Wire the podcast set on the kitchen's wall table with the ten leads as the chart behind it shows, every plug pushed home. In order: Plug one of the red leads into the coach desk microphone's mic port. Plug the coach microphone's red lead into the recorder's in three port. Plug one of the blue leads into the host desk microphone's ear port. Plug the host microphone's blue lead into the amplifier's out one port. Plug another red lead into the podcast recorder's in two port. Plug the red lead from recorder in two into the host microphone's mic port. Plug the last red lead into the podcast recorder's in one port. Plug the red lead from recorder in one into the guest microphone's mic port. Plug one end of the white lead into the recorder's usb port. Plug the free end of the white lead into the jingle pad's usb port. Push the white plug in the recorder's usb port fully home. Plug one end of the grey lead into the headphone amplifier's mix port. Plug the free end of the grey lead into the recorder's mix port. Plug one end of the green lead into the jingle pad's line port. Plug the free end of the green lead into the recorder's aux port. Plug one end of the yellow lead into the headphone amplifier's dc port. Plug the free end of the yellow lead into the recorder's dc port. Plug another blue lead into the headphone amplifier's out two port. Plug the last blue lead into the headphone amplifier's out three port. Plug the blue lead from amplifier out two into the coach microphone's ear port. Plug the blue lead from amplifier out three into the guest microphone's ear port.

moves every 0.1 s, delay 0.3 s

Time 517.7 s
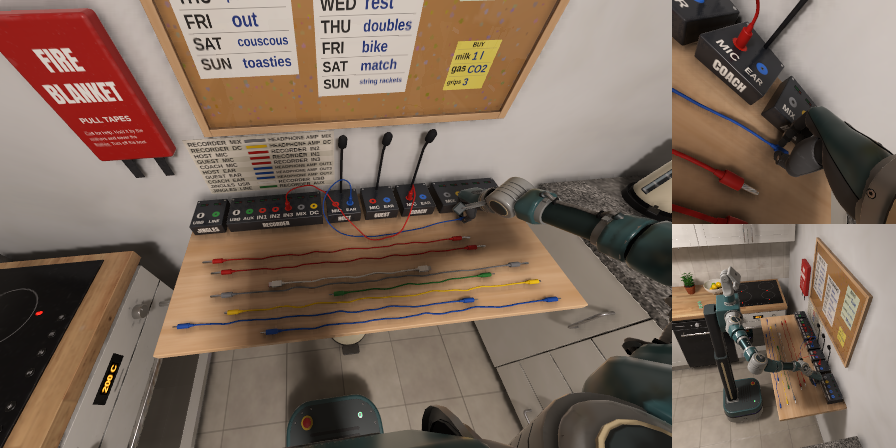C551 R599646373517598502488500599000t515536623i516557624m507545563r490543556l478541551e615564275 E493552

Re499516494
Re498516495
Re498516496
R500499498e498516495
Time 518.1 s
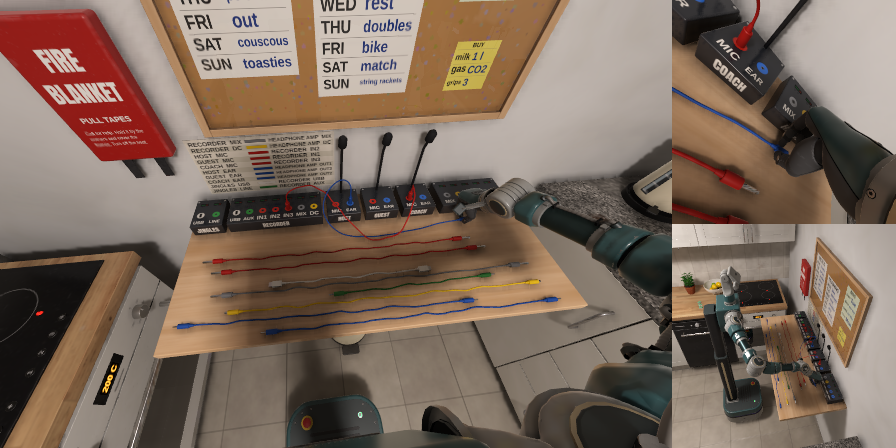C551 R599646373517598502488500599000t515536623i516557624m507545563r490543556l478541551e615570273 E493552

R500499498500500499500e497518495
Re495520496
Re494521495
R499500499e493522495
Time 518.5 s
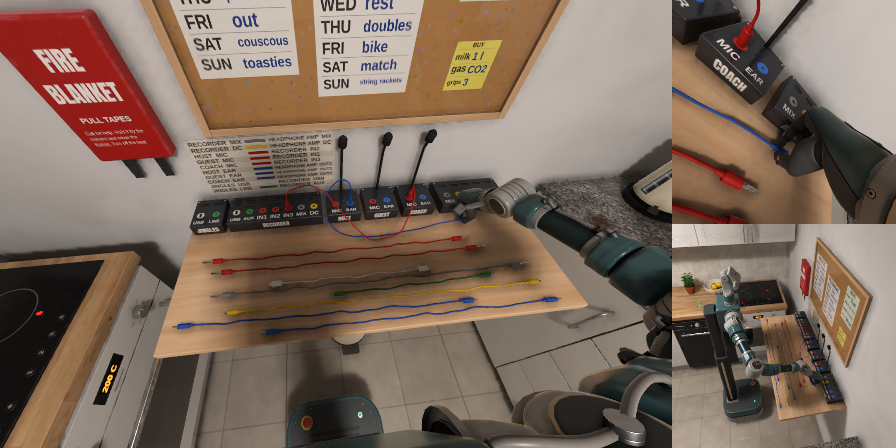C551 R600646373517599502487500599000t515536623i516557624m507545563r490543556l478541551e615574271 E493552

R499500498e492523495
R499500498e490526495
Re488527496
Re486528497
